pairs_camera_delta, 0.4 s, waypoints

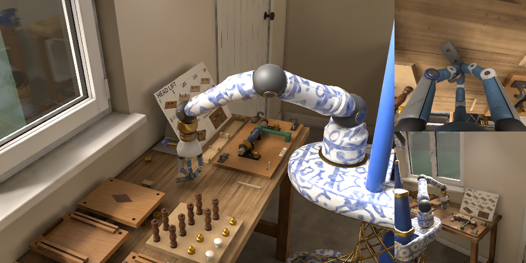R -23 154 1492, 5 88 47, 77 -34 55, 4, tips 0 -9 146, 9 5 146, -9 6 146. Base. Camera 893, -5 -88 -47

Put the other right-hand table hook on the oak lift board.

position x=+2 y=-1 z=-1 rotation rx=+0.0 ry=-0.1 rz=+0.2 grip=+20 thumb thumb_x=+0 thumb_y=+23 thumb_z=-16 index index_x=-29 index_y=-17 index_z=-24 middle middle_x=+28 middle_y=-16 middle_z=-23 | base forward=-68 left=-15 turn_left=-0.1
